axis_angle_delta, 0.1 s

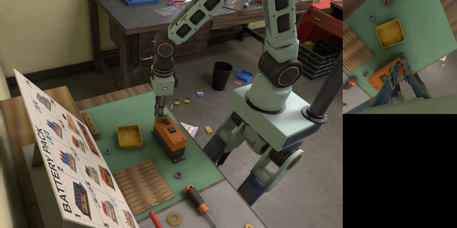R 381 -161 112, -1 0 -100, -33 -94 1, 14. Base. Camera 790 469 795, -44 -60 -67, -85 51 11

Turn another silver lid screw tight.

position: 0.1 0.0 0.2; rotation: -0.86 -0.28 0.42 0.1; gripper: 2.3
base: 0.0 0.0 0.0
